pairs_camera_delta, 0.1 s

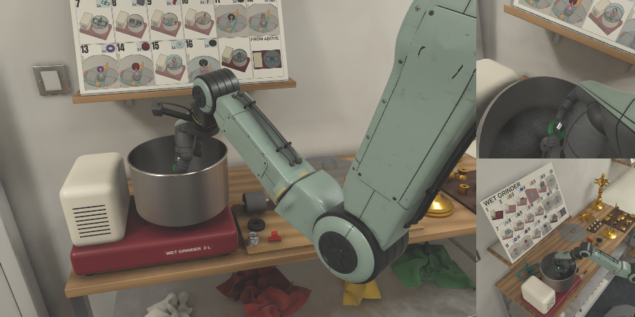R -139 24 826, -25 88 39, -19 -44 88, 13, tips 23 33 129, 23 78 131, 8 53 80, -14 50 71. Base. Camera 562, -3 -90 -43

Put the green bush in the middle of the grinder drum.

position x=+1 y=+26 z=+12 rotation rx=+0.1 ry=+0.0 rz=+0.1 grip=-3 thumb thumb_x=+0 thumb_y=+2 thumb_z=-1 index index_x=+0 index_y=-4 index_z=-1 middle middle_x=+0 middle_y=+0 middle_z=+0 ring ring_x=+0 ring_y=+0 ring_z=+1 | base forward=+0 left=+0 turn_left=+0.0
